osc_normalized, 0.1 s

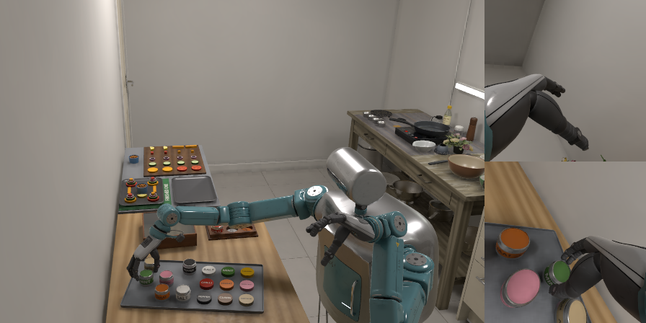R 713 -376 47, 0 0 -100, 98 17 0, 57, tips 15 11 124, 24 83 125, 6 83 125. L 455 260 468, 88 9 -46, -45 -8 -89, 96, tips 15 12 123, 21 -106 124, 4 -106 125. Base. Camera 1036 1012 1059, -41 -83 -38, -90 44 3

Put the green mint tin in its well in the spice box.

[0.002, 0.001, -0.014, 0.000, 0.000, 0.000, -0.19, 0.000, 0.000, 0.000, 0.000, 0.000, 0.000, 0.000, 0.000, 0.000, 0.000, 0.000, 0.000, 0.000, 0.000, 0.000, -1.00, 0.000, 0.000, 0.000, 0.000, 0.000, 0.000, 0.000, 0.000, 0.000, 0.000, 0.000, 0.000]
